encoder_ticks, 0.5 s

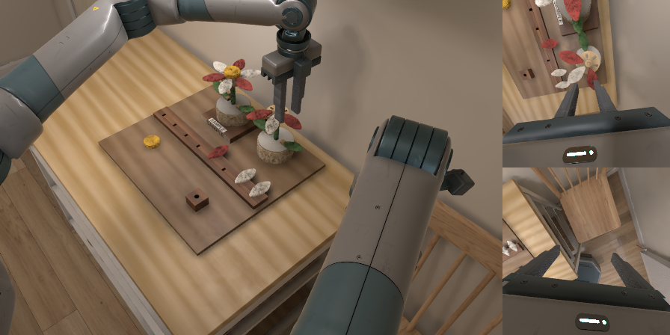R joints 109 5 -94 64 -72 96 -121, 681 29 277, 0 0 -100, 0 -100 0, 128. L joints 108 58 -103 79 98 -94 143, 645 505 193, 0 0 -100, 84 54 0, 39. Torso joints 621. Base. Camera 495 -268 862, 6 67 -74, 100 -8 0
3286,2103,979,2771,1226,3142,672,128,3274,2712,881,2949,3167,979,3672,39,621,0,0,2048

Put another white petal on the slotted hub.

3286,2101,979,2768,1226,3143,671,128,3274,2829,878,3259,3152,1007,3337,44,621,0,0,2048
